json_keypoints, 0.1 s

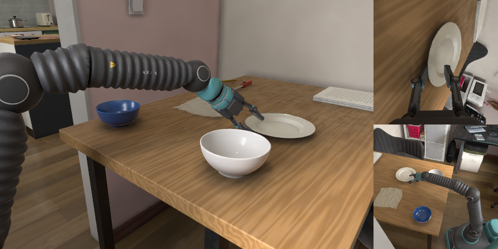R 592 -463 34, 49 -60 -63, 40 -49 77, 38. Camera -169 -537 322, 87 32 -37, 34 -94 0
{"arm": {"points": [532.9, -390.7, 109.7, 580.2, -448.2, 11.2, 603.5, -476.9, 56.5]}}

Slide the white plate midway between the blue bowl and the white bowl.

{"arm": {"points": [534.6, -392.3, 109.3, 582.2, -450.1, 11.1, 605.4, -478.6, 56.4]}}
